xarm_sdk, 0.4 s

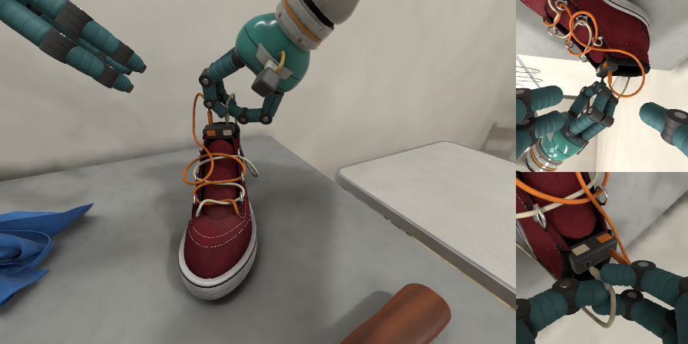R 541 -41 963, 48 51 -71, 5 79 61, 0, tips 0 -4 127, 12 7 131, -12 -1 127. L 492 66 1030, 23 -70 -67, 95 32 -1, 60, tips 0 39 138, 12 -38 138, -12 -38 139. Base. Head -12 30. Camera 196 -19 1059, 85 -18 -50, -21 -98 0
right.set_servo_cartesian([541.1, -41.3, 962.8, 139.4, 20.7, 159.5])
right.set_gripper_position(0)
right.move_thumb(0.0, -3.6, 126.8)
right.move_index(11.5, 6.9, 130.6)
right.move_middle(-11.5, -0.7, 127.2)
left.set_servo_cartesian([492.0, 66.2, 1029.8, -179.5, 47.6, 109.2])
left.set_gripper_position(403)
left.move_thumb(0.0, 38.7, 137.6)
left.move_index(11.5, -38.2, 138.4)
left.move_middle(-11.5, -38.1, 138.5)
base.move(0.0, 0.0, 0.0)
head.move(-12.0, 30.1)

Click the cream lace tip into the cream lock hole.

right.set_servo_cartesian([541.0, -42.3, 956.1, 139.6, 20.7, 159.5])
right.move_thumb(0.0, 9.0, 117.6)
right.move_index(11.5, -8.4, 121.4)
right.move_middle(-11.5, -8.1, 122.3)
left.set_servo_cartesian([492.5, 66.0, 1029.9, -179.5, 47.5, 109.2])
left.set_gripper_position(404)
left.move_thumb(0.0, 39.0, 137.6)
left.move_index(11.5, -38.2, 138.8)
left.move_middle(-11.5, -38.0, 139.1)
